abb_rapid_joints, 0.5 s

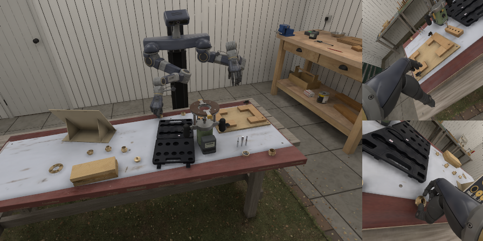R joints -56 69 80 96 -54 -64 -23, 571 -175 7, 5 -1 -100, 96 -26 5, 13, tips 18 27 106, 18 66 108, 6 45 63, -10 43 56, -22 42 51. L joints 75 77 -50 111 72 -98 24, 438 344 164, 0 0 -100, -100 0 0, 96, tips 15 12 123, 21 -106 124, 4 -106 125, -13 -107 122, -28 -104 102. Torso joints 413. Base. Camera 1808 -95 774, -83 4 -55, 9 99 -6
T_ROB_R: MoveAbsJ [-55.8,69.0,80.1,96.3,-54.5,-64.1,-23.5], vmax, fine, tool0;
T_ROB_R: g_MoveTo 13.4;
T_ROB_R: Set_thumb [17.8,26.9,106.1];
T_ROB_R: Set_index [17.5,66.0,108.0];
T_ROB_R: Set_middle [6.2,44.8,63.0];
T_ROB_R: Set_ring [-10.4,42.5,56.2];
T_ROB_R: Set_little [-21.8,41.7,51.1];
T_ROB_L: MoveAbsJ [74.8,77.4,-50.4,110.8,72.5,-98.2,23.7], vmax, fine, tool0;
T_ROB_L: g_MoveTo 96.0;
T_ROB_L: Set_thumb [15.1,12.0,123.1];
T_ROB_L: Set_index [21.1,-105.7,124.2];
T_ROB_L: Set_middle [4.0,-106.2,125.3];
T_ROB_L: Set_ring [-12.5,-106.9,121.5];
T_ROB_L: Set_little [-28.1,-104.4,102.2];
Set_torso [412.5];
Set_base [0.0,0.0,0.0];

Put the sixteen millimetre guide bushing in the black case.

T_ROB_R: MoveAbsJ [-55.9,69.0,80.0,96.5,-54.5,-64.2,-23.5], vmax, fine, tool0;
T_ROB_R: g_MoveTo 12.5;
T_ROB_R: Set_thumb [17.9,26.9,106.2];
T_ROB_R: Set_index [17.5,67.0,108.0];
T_ROB_R: Set_middle [6.2,42.5,70.3];
T_ROB_R: Set_ring [-10.4,40.3,62.5];
T_ROB_R: Set_little [-20.9,39.5,57.3];
